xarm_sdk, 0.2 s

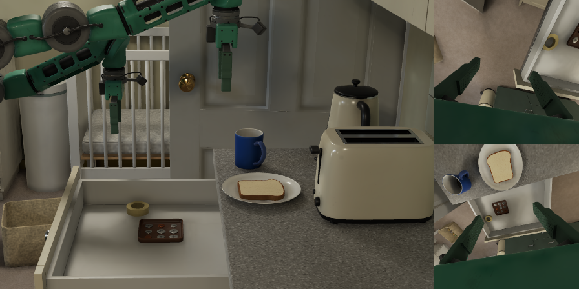R 676 -106 450, 0 0 -100, 0 -100 0, 104. L 382 286 213, 0 0 -100, 0 -100 0, 104. Base. Camera 559 -1776 884, 6 94 -34, 100 -5 2
right.set_servo_cartesian([675.7, -106.2, 450.1, -179.9, -0.1, 0.0])
right.set_gripper_position(850)
left.set_servo_cartesian([381.9, 286.0, 213.4, 180.0, -0.1, 0.0])
left.set_gripper_position(850)
base.move(0.0, 0.0, 0.0)

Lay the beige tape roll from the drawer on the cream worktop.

right.set_servo_cartesian([674.9, -106.1, 449.5, -179.9, -0.1, 0.0])
left.set_servo_cartesian([380.9, 286.0, 213.1, 180.0, 0.0, 0.0])
base.move(24.8, -2.0, 0.0)
